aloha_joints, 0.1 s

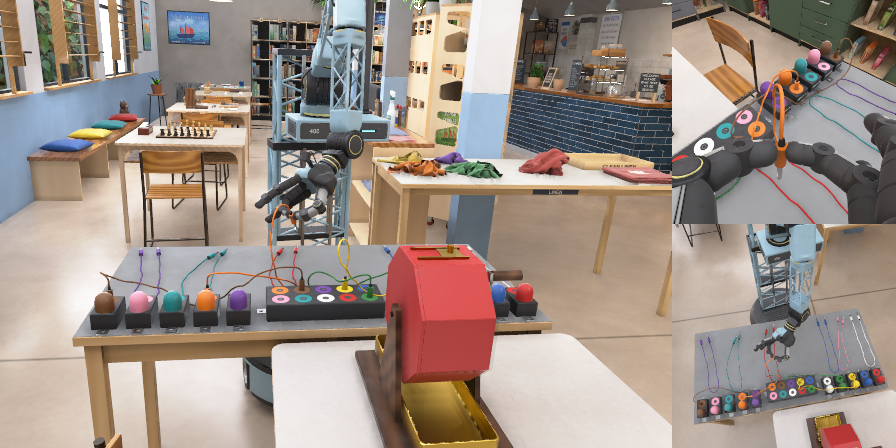R joints 6 46 -2 125 55 -45 83, 683 -254 204, 44 -66 -61, -84 -54 -3, 6, tips 0 -18 158, 30 94 176, 0 11 160, -30 95 177. Torso joints 641. Base. Camera 1984 -549 614, -91 29 -31, 30 95 4
[0.111, 0.795, -0.034, 2.178, 0.953, -0.793, 1.450, 0.04, 0.000, -0.018, 0.158, 0.030, 0.094, 0.176, 0.000, 0.011, 0.160, -0.030, 0.095, 0.177, 0.641, 0.000, 0.000, 0.000]

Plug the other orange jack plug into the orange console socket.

[0.059, 0.890, -0.079, 2.055, 1.018, -0.917, 1.412, 0.00, 0.000, -0.011, 0.154, 0.030, 0.095, 0.176, 0.000, 0.000, 0.154, -0.030, 0.095, 0.177, 0.641, 0.000, 0.000, 0.000]
